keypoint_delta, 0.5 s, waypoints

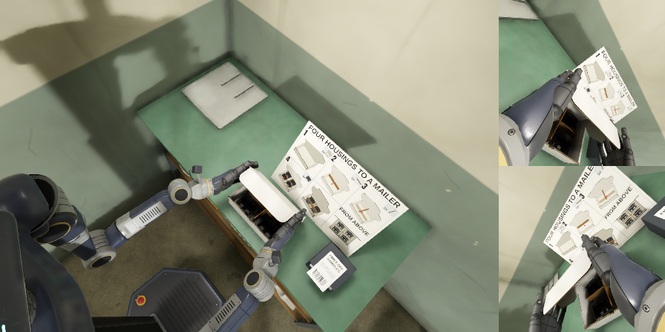R 98 884 300, -27 9 96, 93 29 23, 30, tips 55 104 74, 27 143 97, 4 153 102, -16 148 94, -39 124 84. L 30 884 377, 93 9 -36, -32 -29 -90, 29, tips 56 -104 74, 27 -143 97, 5 -153 102, -17 -149 93, -39 -124 84. Base. Camera 1906, 2 89 46, 100 -2 0

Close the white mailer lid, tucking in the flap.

R496516487475527483465519491r497495505l499497503 L487517497478523473488518470t500500500i500500500m500500500r497506505l499503502 B500500500
